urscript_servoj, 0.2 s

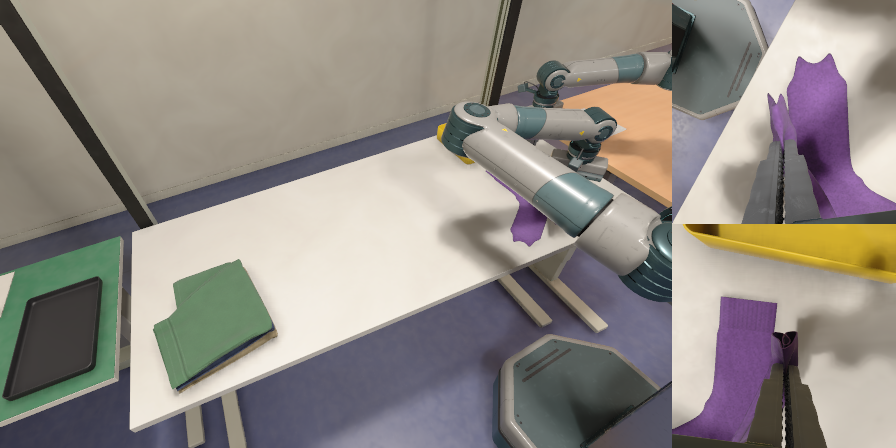R joints 92 32 -92 94 -89 89 -115, 643 -162 104, 0 0 -100, -6 -100 0, 4. L joints 100 12 -98 125 -86 80 55, 404 -22 103, 0 1 -100, 84 55 0, 3. Torso joints 640. Base. Camera -36 863 886, 65 -26 -71, -46 -88 -9
servoj([1.6073, 0.5661, -1.6008, 1.6412, -1.5465, 1.5572, -2.0072]) # right
rq_move(247) # right
servoj([1.7413, 0.2114, -1.7191, 2.1771, -1.4956, 1.3889, 0.9523]) # left
rq_move(248) # left
set_torso([0.640])
set_base([0.000, 0.000, 0.0000])

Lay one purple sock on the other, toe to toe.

servoj([1.6042, 0.5617, -1.6019, 1.6365, -1.5493, 1.5545, -2.0094]) # right
servoj([1.7386, 0.2150, -1.7225, 2.1774, -1.4998, 1.3881, 0.9499]) # left
set_base([0.000, 0.000, 0.0001])
